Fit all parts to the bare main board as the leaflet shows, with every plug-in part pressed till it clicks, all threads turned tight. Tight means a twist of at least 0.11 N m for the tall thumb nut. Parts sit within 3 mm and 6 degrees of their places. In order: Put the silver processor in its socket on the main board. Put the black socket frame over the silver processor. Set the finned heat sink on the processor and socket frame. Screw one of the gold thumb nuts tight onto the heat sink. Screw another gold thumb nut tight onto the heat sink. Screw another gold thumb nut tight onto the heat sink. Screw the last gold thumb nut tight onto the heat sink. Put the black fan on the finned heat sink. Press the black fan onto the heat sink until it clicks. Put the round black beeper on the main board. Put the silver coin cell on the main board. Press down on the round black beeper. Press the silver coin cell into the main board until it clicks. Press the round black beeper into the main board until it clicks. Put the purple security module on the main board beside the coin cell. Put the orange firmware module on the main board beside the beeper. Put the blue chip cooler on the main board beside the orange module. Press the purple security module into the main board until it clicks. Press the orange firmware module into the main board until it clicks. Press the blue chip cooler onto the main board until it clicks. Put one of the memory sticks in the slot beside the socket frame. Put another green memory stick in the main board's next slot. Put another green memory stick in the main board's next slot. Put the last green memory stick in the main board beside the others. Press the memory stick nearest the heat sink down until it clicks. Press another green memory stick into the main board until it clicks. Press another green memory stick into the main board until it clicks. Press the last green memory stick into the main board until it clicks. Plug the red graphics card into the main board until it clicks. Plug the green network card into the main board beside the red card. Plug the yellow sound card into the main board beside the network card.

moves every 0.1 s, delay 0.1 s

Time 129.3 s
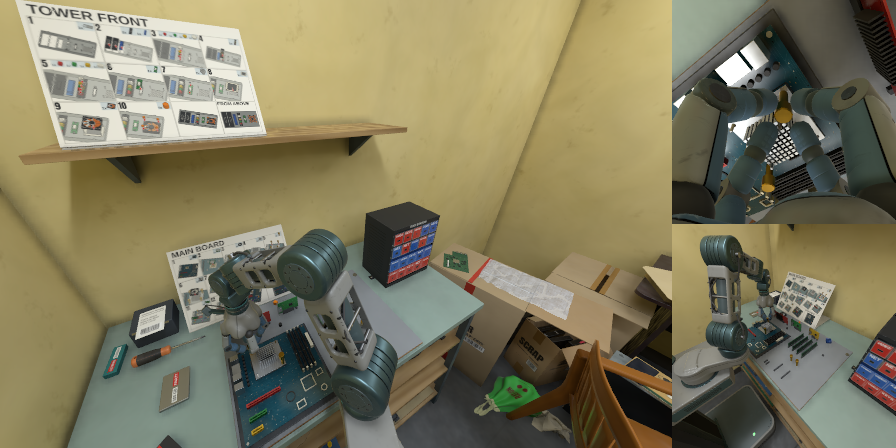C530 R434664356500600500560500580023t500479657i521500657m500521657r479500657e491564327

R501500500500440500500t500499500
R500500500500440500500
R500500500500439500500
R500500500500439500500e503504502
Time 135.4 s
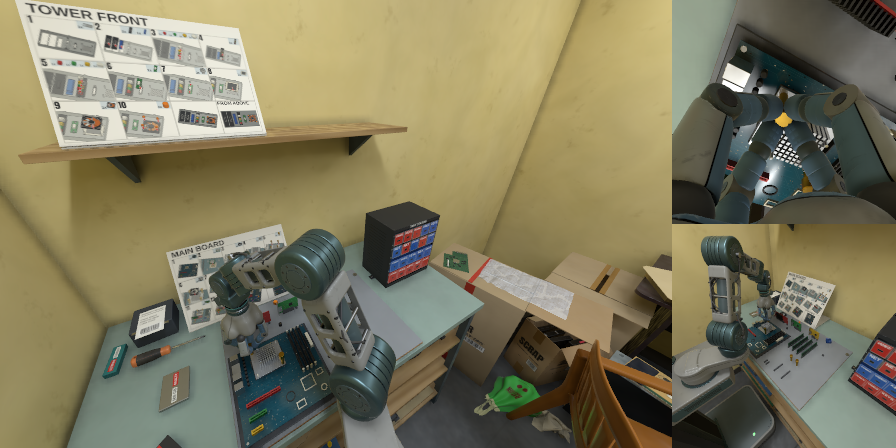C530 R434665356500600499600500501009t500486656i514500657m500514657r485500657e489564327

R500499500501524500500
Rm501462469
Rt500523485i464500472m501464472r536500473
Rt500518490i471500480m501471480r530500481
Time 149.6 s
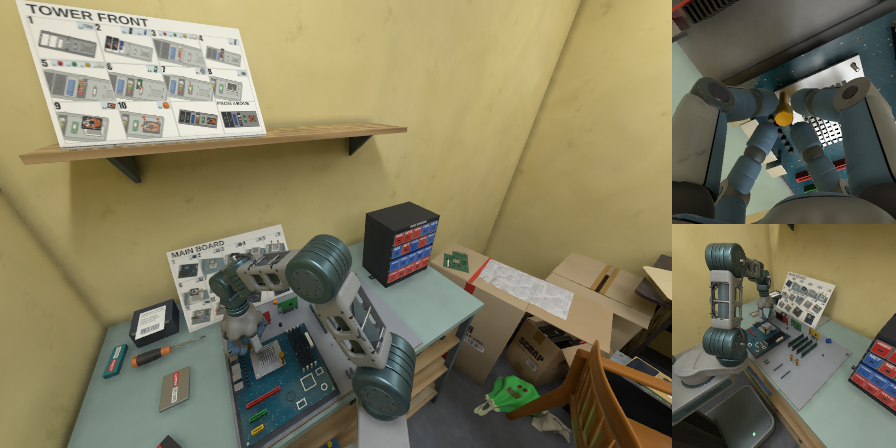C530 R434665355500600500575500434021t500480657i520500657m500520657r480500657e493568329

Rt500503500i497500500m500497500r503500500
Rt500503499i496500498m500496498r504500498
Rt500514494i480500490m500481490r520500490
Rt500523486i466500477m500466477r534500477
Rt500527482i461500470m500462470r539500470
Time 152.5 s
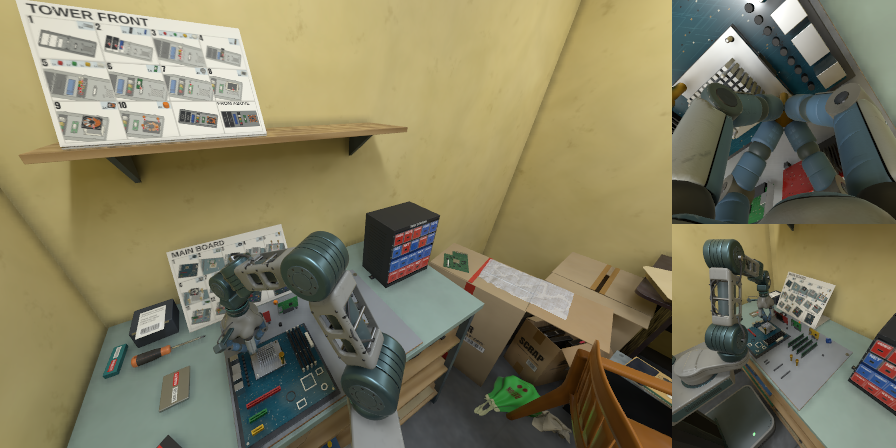C530 R434665355500600501450500587009t500486656i514500656m500514656r486500656e491566328

hold
hold
R500499500500524500500
R500499500500548500500
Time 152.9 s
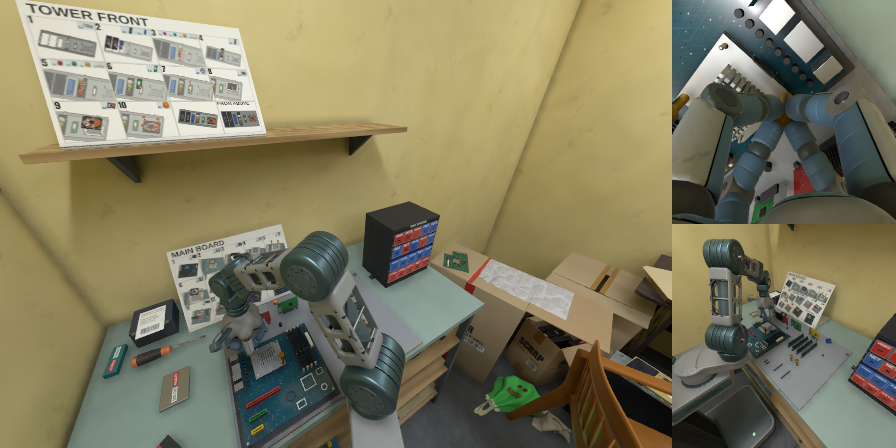C530 R434665355500600500463500593009t500486656i514500656m500514656r486500656e491566328

R500499500500559500500
R500499500500560500500
R500499500500561500500
R500499500500561500500e501499500
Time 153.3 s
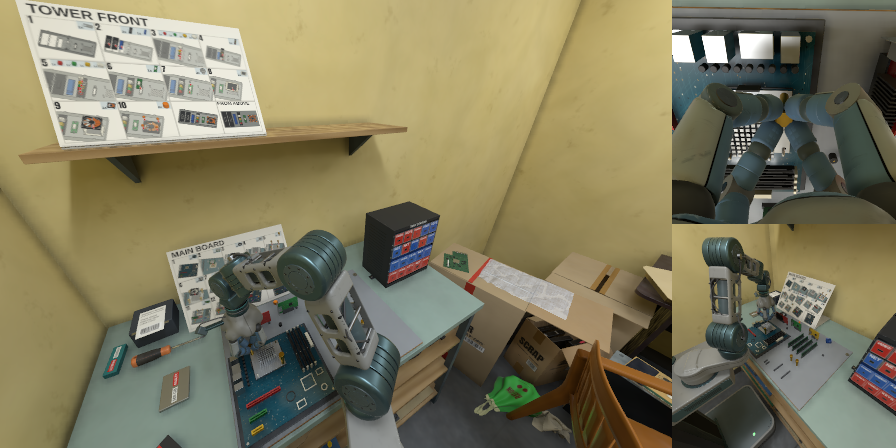C530 R434665355501600500546500589010t500486656i514500656m500514656r486500656e490565327

R500499500500561500500
R501499500500557500500
R501499501500537500500t500523484m500461469r538500470
R501499500501515500500
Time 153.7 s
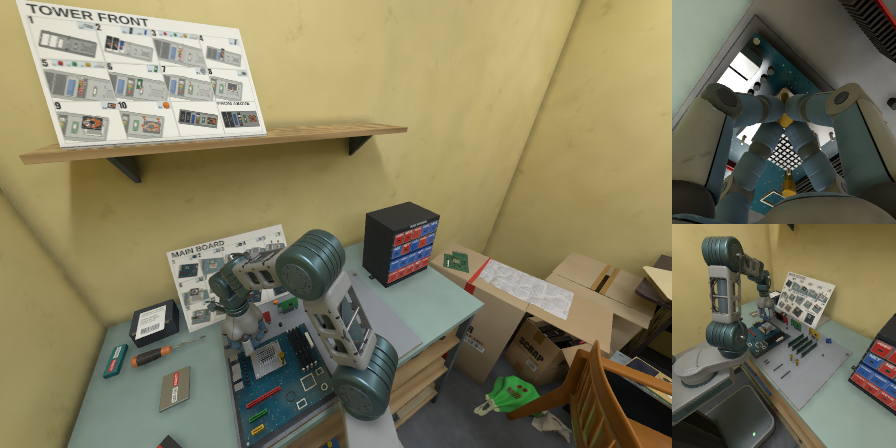C530 R434666355500600500593500536010t500487655i514500656m500515656r486500656e490564327

hold
R501499501500502500500
hold
hold
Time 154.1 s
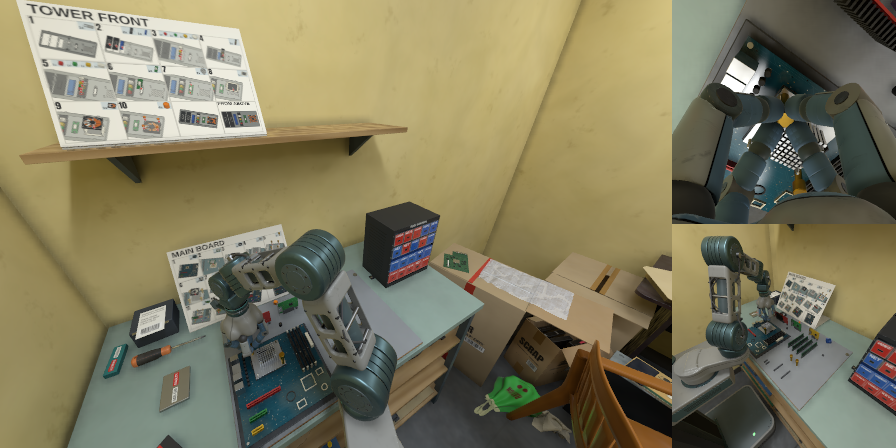C530 R434665355500600500594500534010t500487655i514500656m500516657r486500656e490564327

Rt500518490i470500480m500469479r530500480
Rt500506497i489500494m500489494r511500494
Rt500499500i501500500m500501500r499500500
Rt500497500i503500500m500503500r497500500
Rt500496500i505500500m500505500r496500500
R501500500t500497499
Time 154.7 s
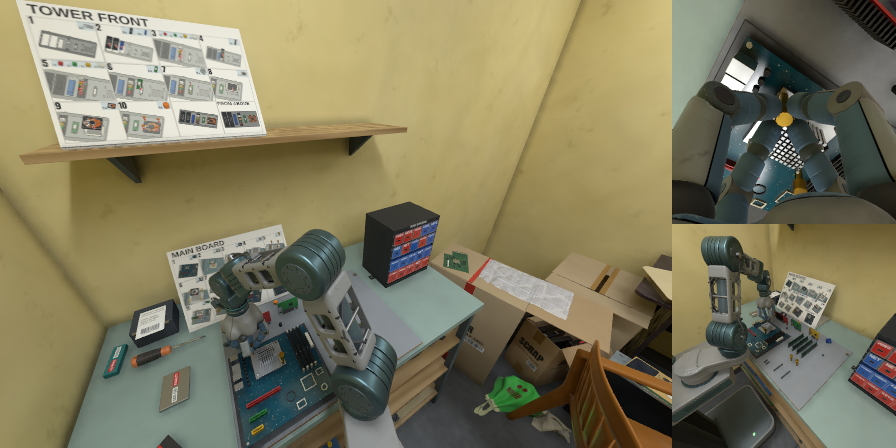C530 R434665356500600500594500533017t500483656i518500657m500519657r482500657e490564327

Rm500503500
hold
R500499500
R500492500t500499501i501500500r498500500
R503485501500497500500t500497501i502500500m500501500r497500500
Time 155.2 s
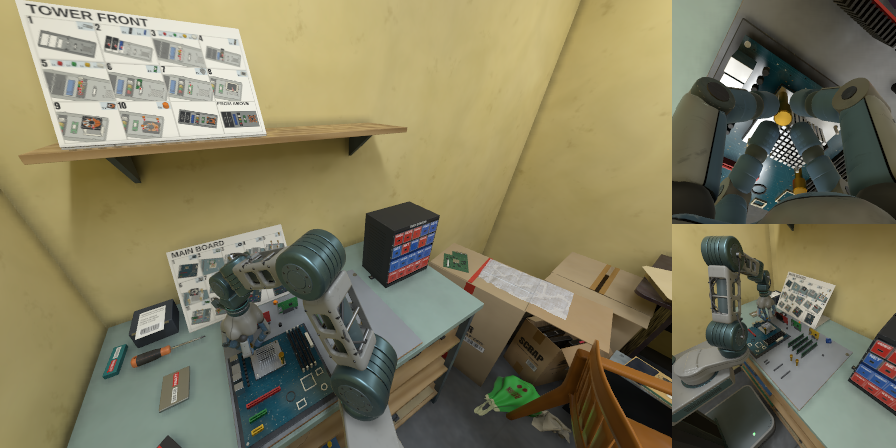C530 R434665356500600500594500533021t500481655i520500657m500521657r480500657e490564327

R516483504500486500500t500497502i502500501
R530485508500474500500t500497502i502500501m500502501r498500501
R542490511500463500500r498500501
R548497512500457500500i501500500
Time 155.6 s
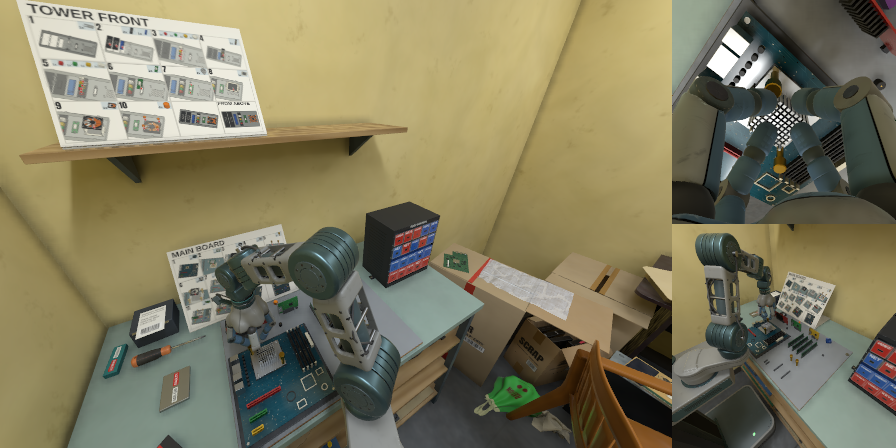C530 R443658358500600500583500556026t500478657i522500657m500522657r478500657e501561325

R550501513499454500500t500499500m500501500
R551501514499454499500
R551500514500454499500
R550500513500454499500
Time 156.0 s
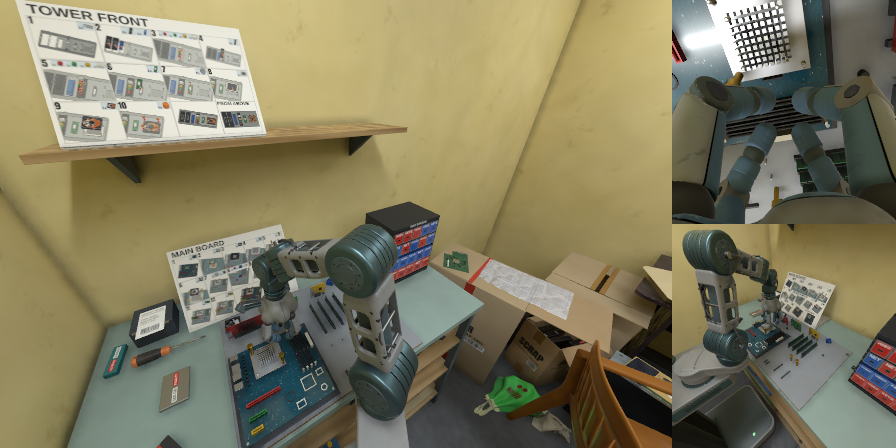C530 R464658363500600500530500595028t500477657i523500657m500524658r477500658e516559323

R550501513500454500500
R550501513500454500500
R551501513500454499500
R551500513500454499500
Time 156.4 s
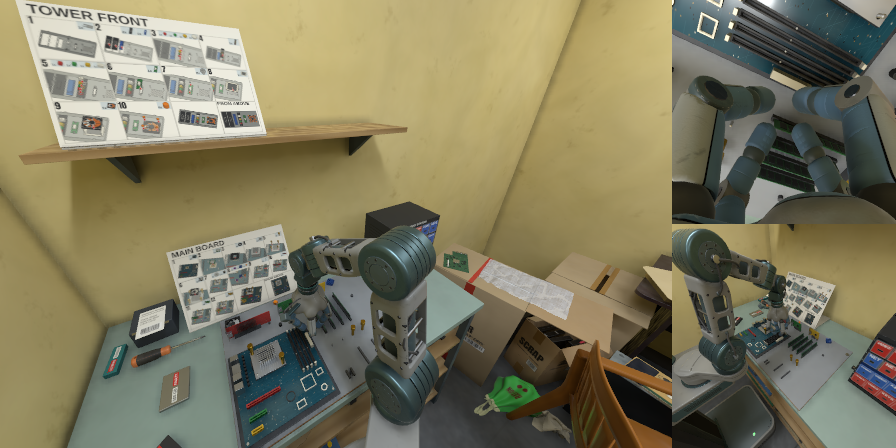C530 R486659369499600500464499593028t500476657i523500657m500524657r477500658e529559320

R550501514500454499500
R549501513500454499500
R545501512500458499500
R538503510500465500500e518503500
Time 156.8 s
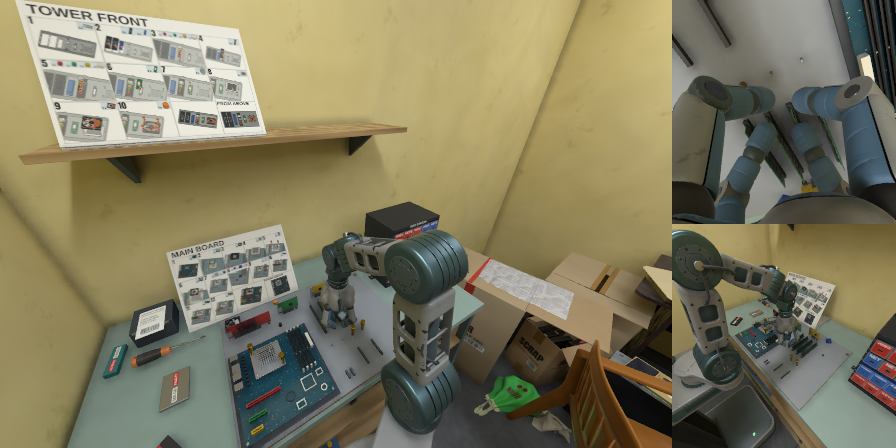C530 R507659374500600500414500551028t500476657i523500657m500524657r477500658e538559318

R523508506500478500500
R509512502
R500510501500498499500
hold
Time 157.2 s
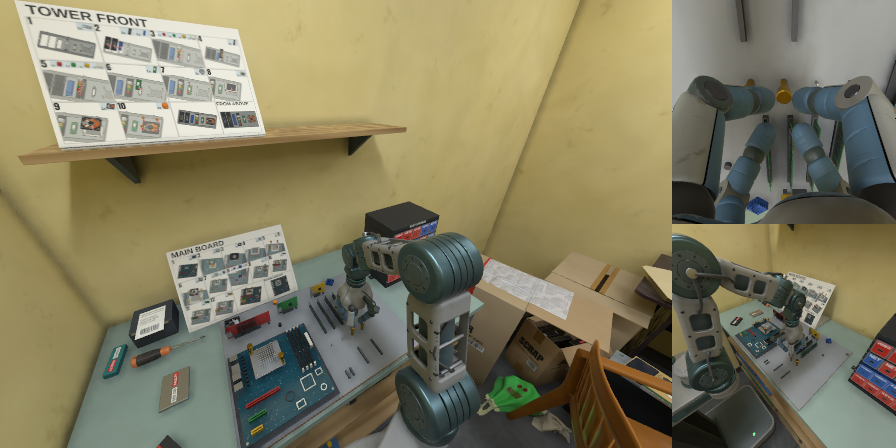C530 R515663376500600500404500526028t500476657i523500657m500524657r477500658e540560320

hold
hold
hold
hold
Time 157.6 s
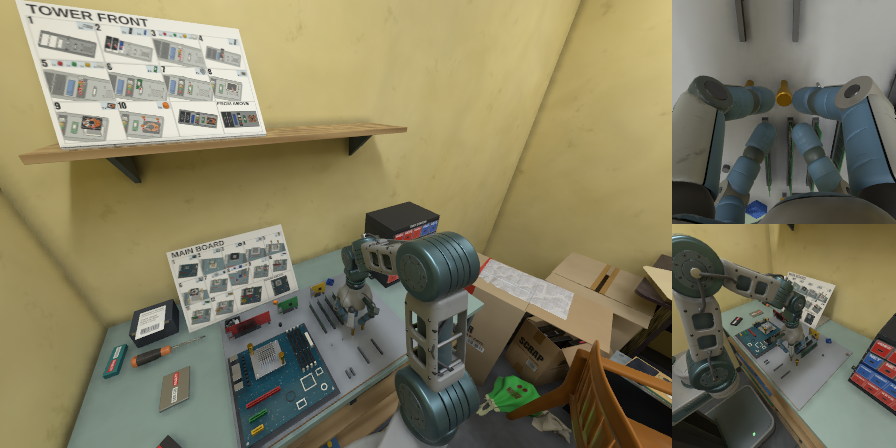C530 R515663376500600500403500526028t500476657i523500657m500524657r477500658e540560320

hold
R500501500
hold
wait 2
R500509500501500501500
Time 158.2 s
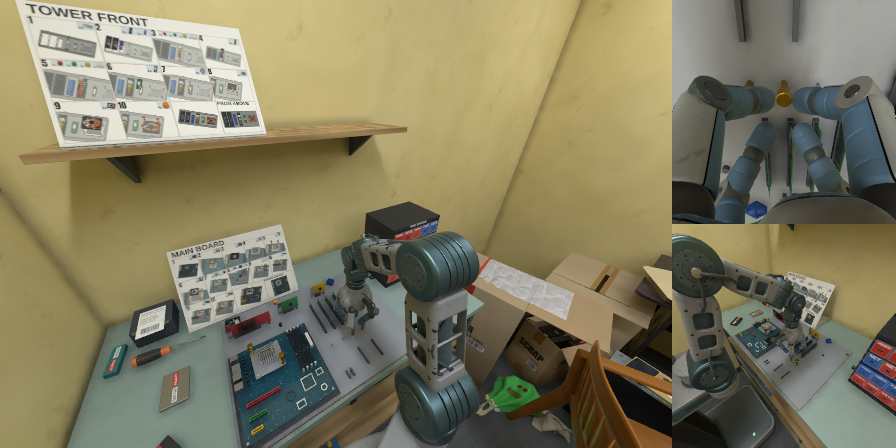C530 R515663376500600500404500526028t500476657i523500657m500524657r477500658e540560321

R501519500
R501522499
R500518499
R499510500
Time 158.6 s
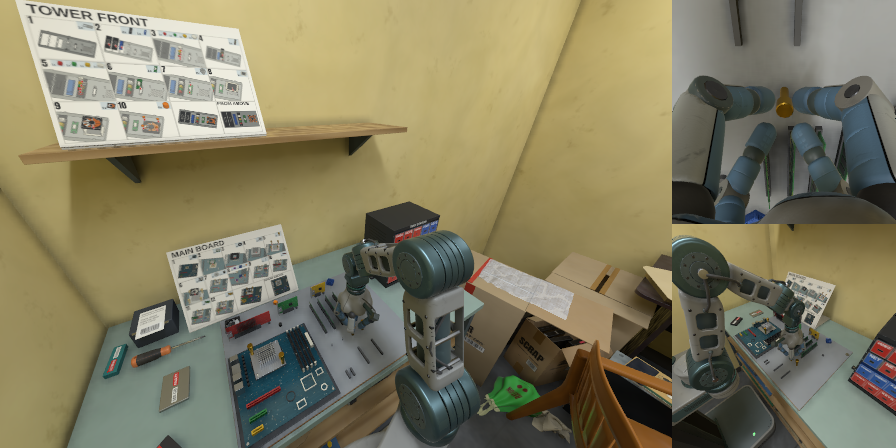C530 R516670376499600500404499526028t500476657i523500657m500524657r477500658e539561324

R500503500
hold
hold
Rt500512500i489500500m500488500r512500500
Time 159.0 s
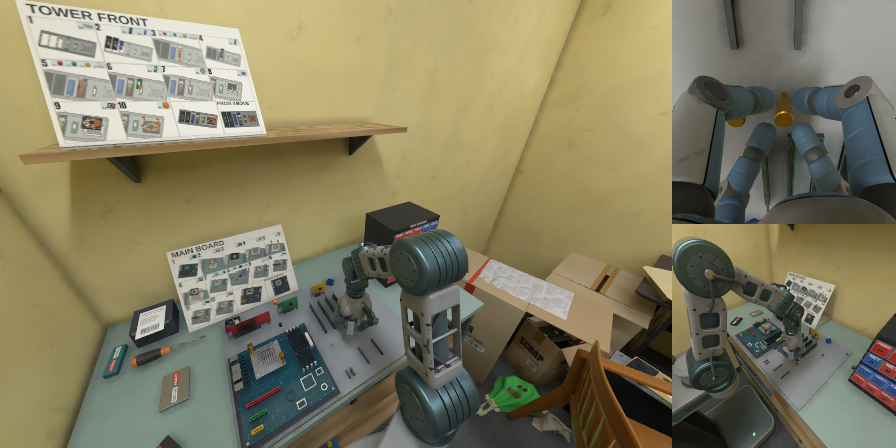C530 R515672376499600501404499526028t500476657i523500657m500524657r477500658e538561325

Rt500507497i490500496m500490496r511500495
Rt500504500i497500500m500496500r505500500
Rt500502500i499500500m500499500r502500500
Rt500512495i484500492m500483492r517500492
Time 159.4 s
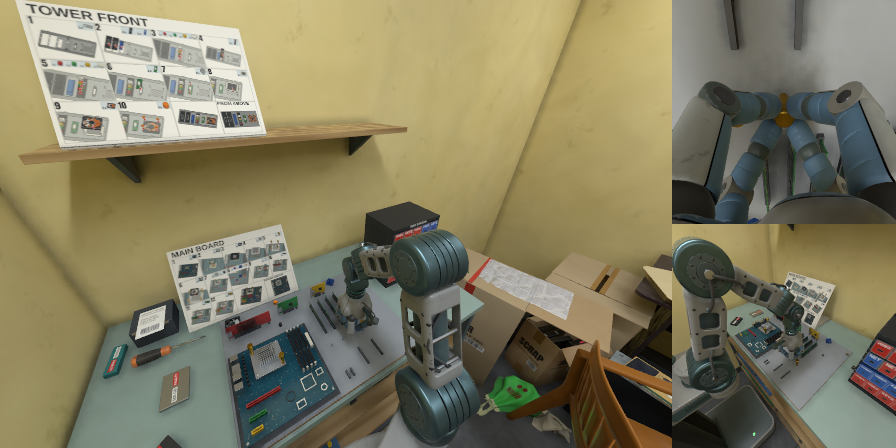C530 R515672376499600501404499526016t500483657i517500656m500517657r483500657e538561325

Rt500523487i468500479m500467479r533500478
Rt500523485i466500476m500465475r535500475
Ri466500476r534500475
Rt500522485i466500475m500465474r535500474
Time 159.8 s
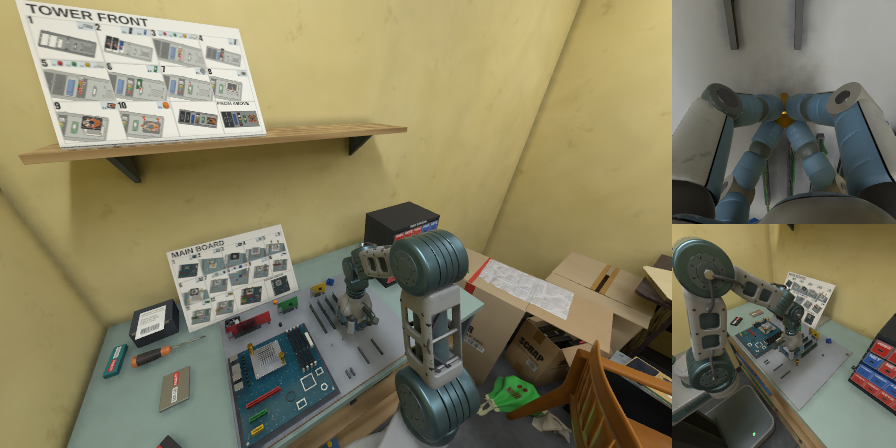C530 R515672376499600501404499526010t500486656i515500656m500515657r486500657e538561325

Rt500523485m500465473r535500473
R500497500i465500474m500464473
R500492500i464500473m500463472r536500472
R499485500500499500500t500524484i464500472m500463471r537500471
R499479499i463500471m500462470r537500470
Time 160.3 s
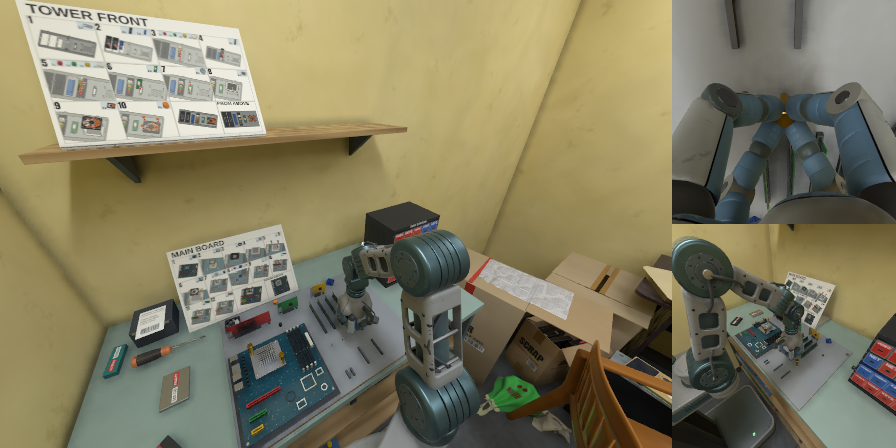C530 R515670376499600501403499526010t500486656i515500656m500515656r486500656e539561323

R490479495500490500500r538500470
R475484487500476500500
R461488480500464500500
R453489476500457499500
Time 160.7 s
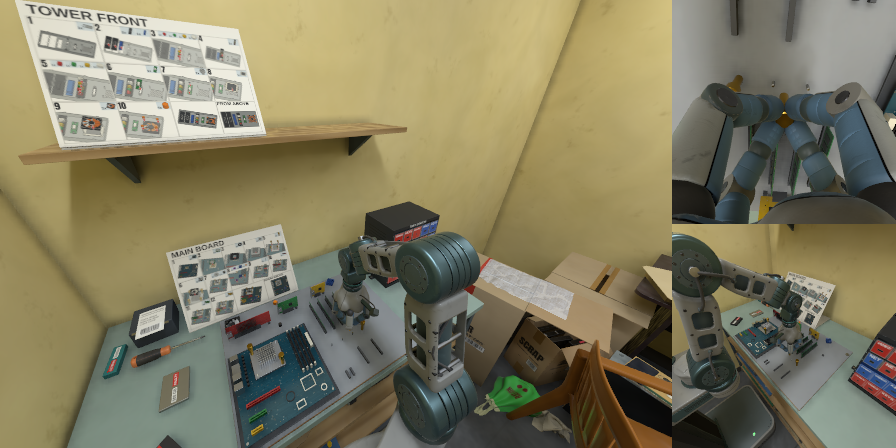C530 R510663374499600501400499510009t500486656i515500656m500515656r486500656e539559319

R451488475500454499500
R451488474500454500500
R450488474499454500500
R451488474499454500500
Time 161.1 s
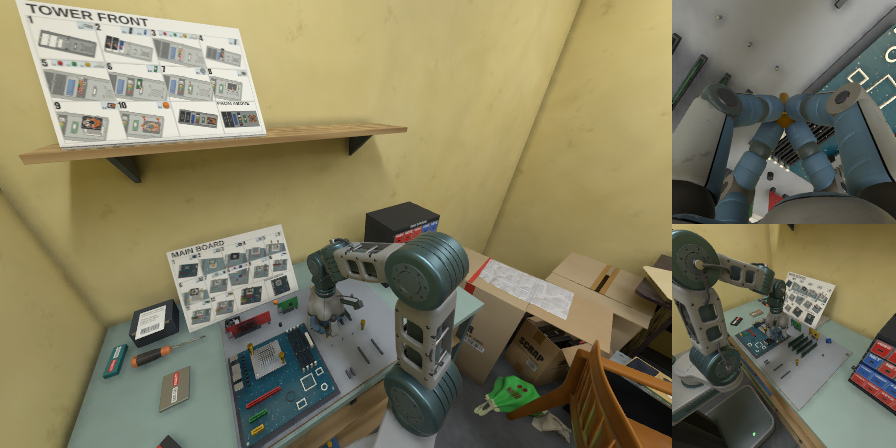C530 R488657362500600501420500440009t500486656i515500656m500515656r486500656e532559317

R450488474500453500500
R451488474500453500500
R451488474500454500500
R451488475499454500500
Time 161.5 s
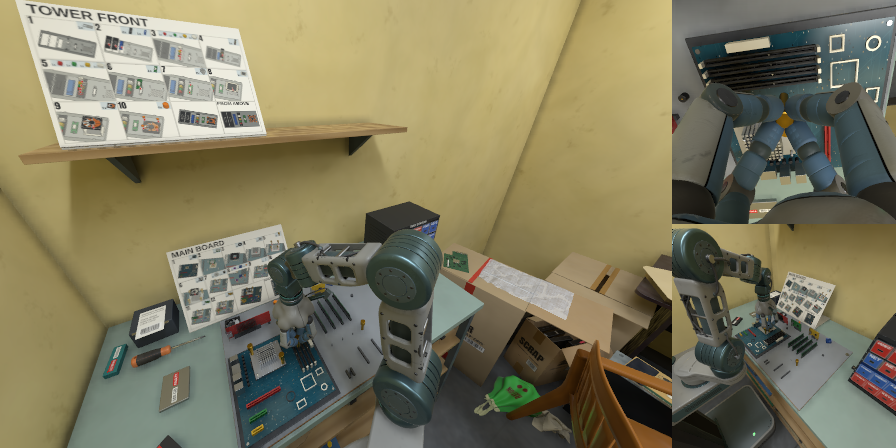C530 R467652351500600500477500403009t500486656i515500656m500515656r486500656e523559318

R452491475499455500500
R453496476500456500500
R464508481500466501500
R481523490500481501500
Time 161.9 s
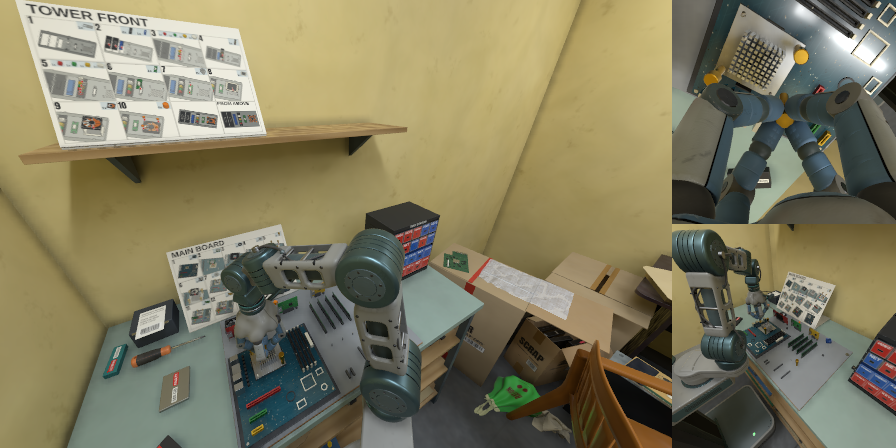C530 R446649341501600500540500409009t500486656i515500656m500515656r486500656e509560319

R494530497
R499526500
R501517500
R501507500500500500500
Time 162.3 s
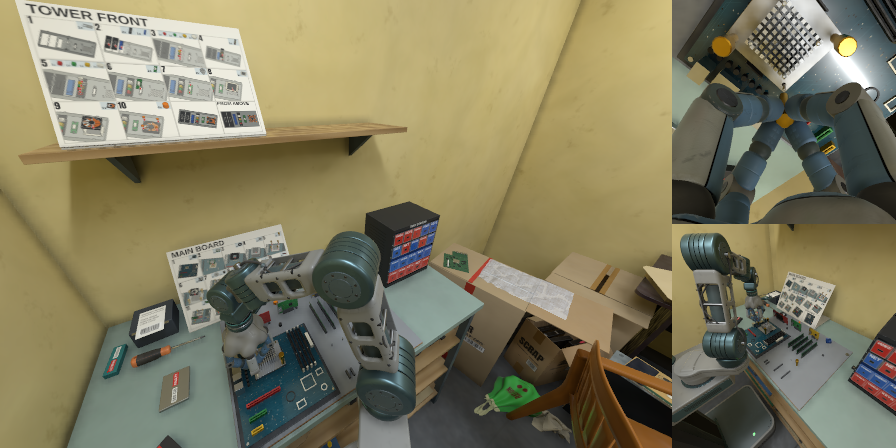C530 R443660339500600500550500413009t500486656i515500656m500515656r486500656e504562321

hold
hold
R501503501500500501500e503504501
R501506500499500502500
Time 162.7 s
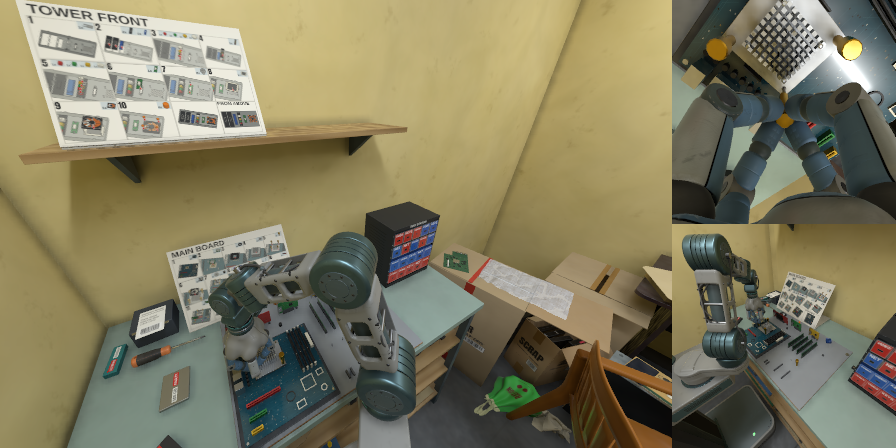C530 R443661339500600500550500413009t500486656i515500656m500515656r486500656e505563321

R501507500
R499506500
R500506500
R501506500
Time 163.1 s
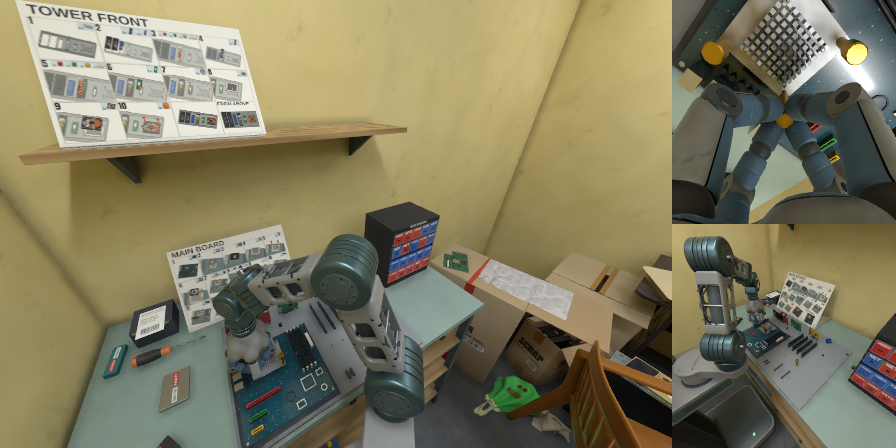C530 R444664339499600499550500413009t500486656i515500656m500515656r486500656e504564321

hold
hold
hold
R500501500500523500500
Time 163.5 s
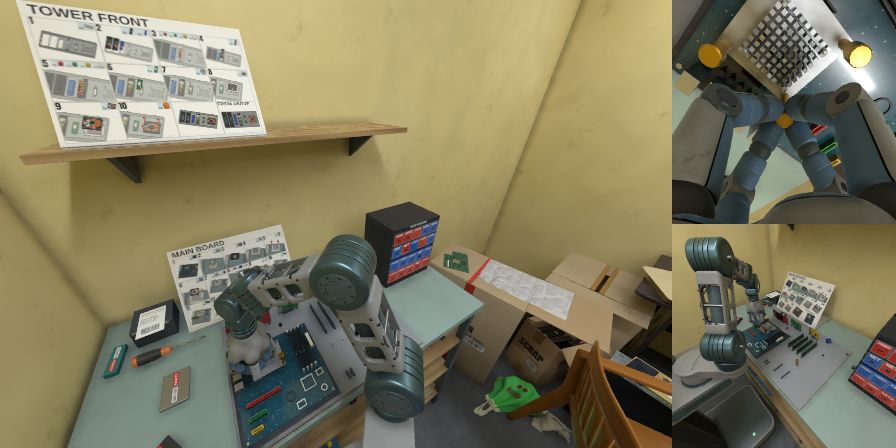C530 R443665339499600499550500413009t500486656i515500656m500515656r486500656e504564321

R500501500500545499500
R501501500499555499500
R501501500499556500500
R501501499500556500500t500524485m500461469
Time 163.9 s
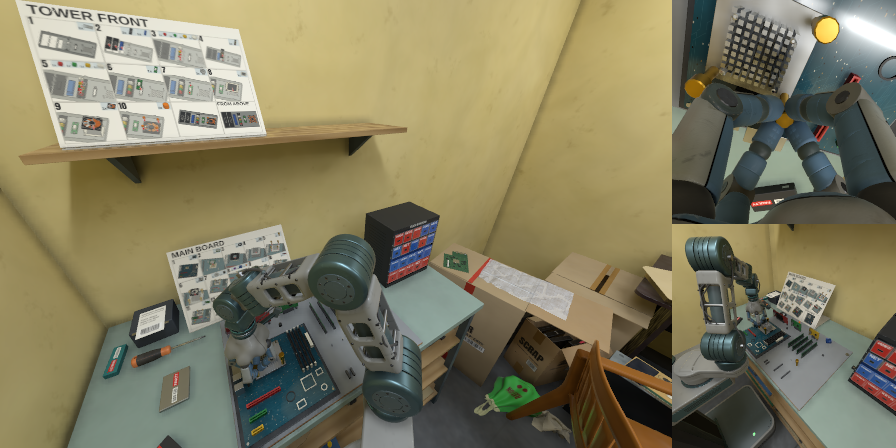C530 R444665339499600499490499400009t500486656i515500656m500515656r486500656e504563321

R500501499500556499500
R500501499499556499500
R500501500499556500500
R500501500500556500500
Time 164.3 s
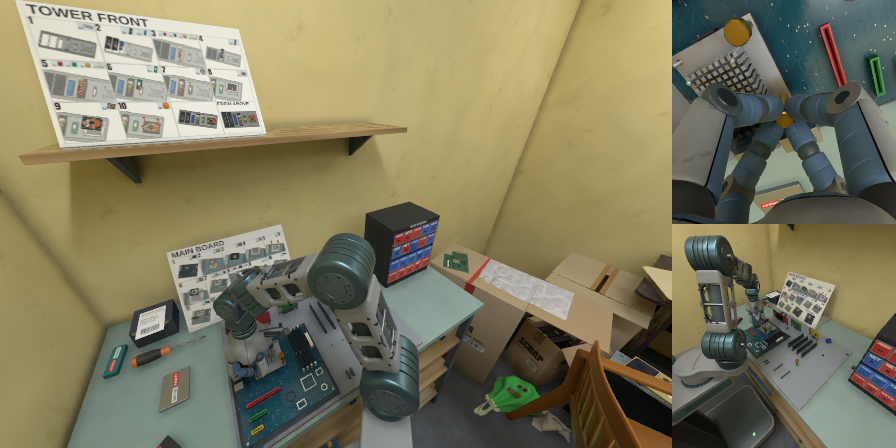C530 R443665339499600499421499439009t500486656i515500656m500515656r486500656e503563321

R500501499500557499500
R500501500499557499500e499503501
R500501500499556500500
R500501500500556500500
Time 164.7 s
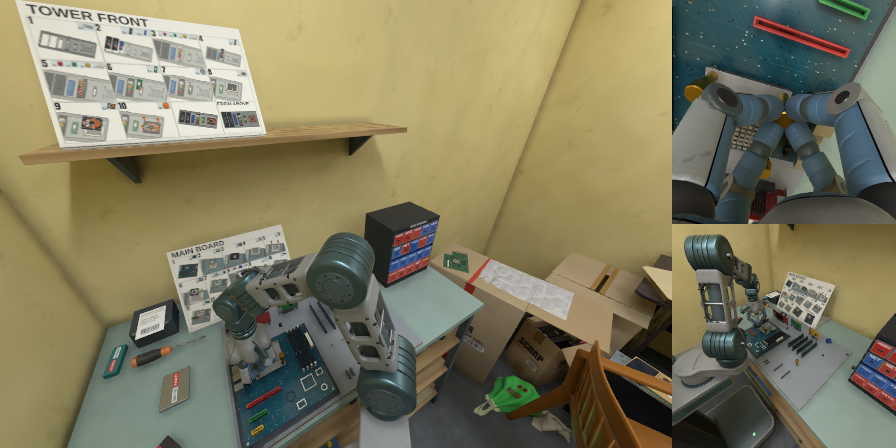C530 R444665339499600500401499516009t500486656i515500656m500515656r486500656e503563321

R500501500500556500500
R500501500500556500500
R500501500499556500500
R500501500499556500500
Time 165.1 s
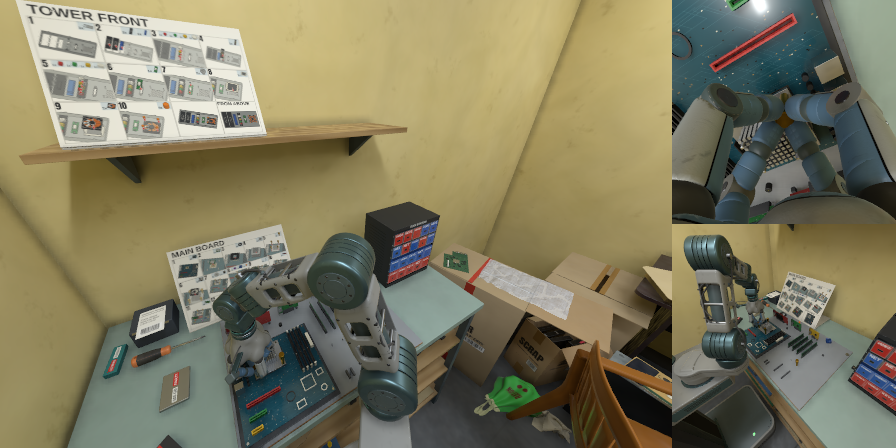C530 R443665339499600500444499583009t500486656i515500656m500515656r486500656e503563321

R500501500500555500500
R500501500500555500500
R500501500500556500500
R500501500499556500500e500502501
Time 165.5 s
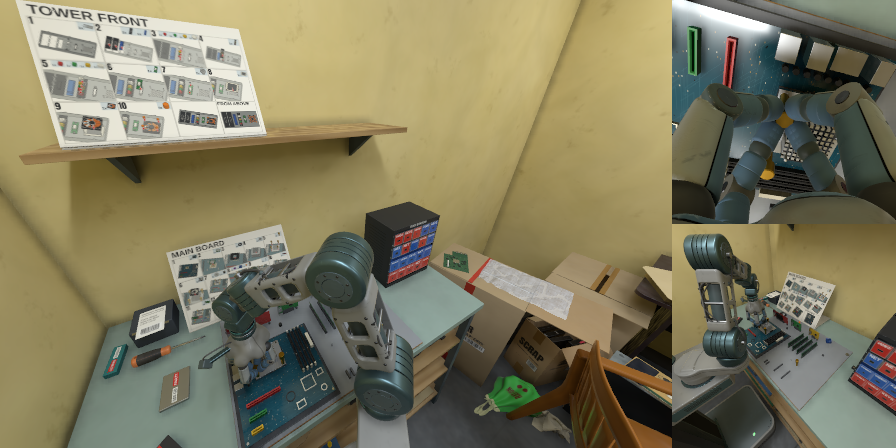C530 R444665339500600500521500598009t500486656i515500656m500515656r486500656e502562321

R500501500499556500500
R500501500500556500500
R500501500500556500500
R501501500500556500500
